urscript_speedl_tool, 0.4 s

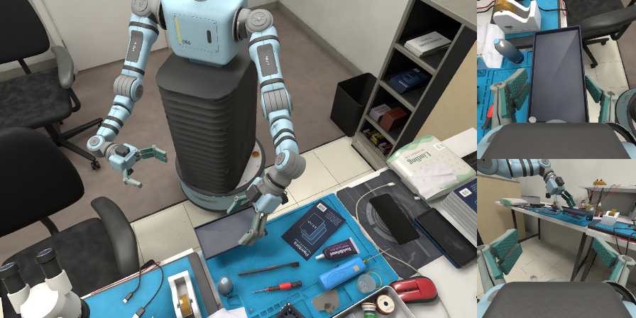R -283 823 598, 89 0 -46, -45 -8 -89, 120. L -14 809 398, -57 73 -37, -39 15 91, 98. Camera 882, -1 79 62, 100 2 0

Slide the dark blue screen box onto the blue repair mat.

speedl(in_tool([0.000, 0.000, 0.000, 0.00, 0.00, 0.00]), a=5) # right
rq_move(0) # right
speedl(in_tool([-0.088, -0.038, 0.044, 0.18, -0.01, -0.18]), a=5) # left
rq_move(56) # left
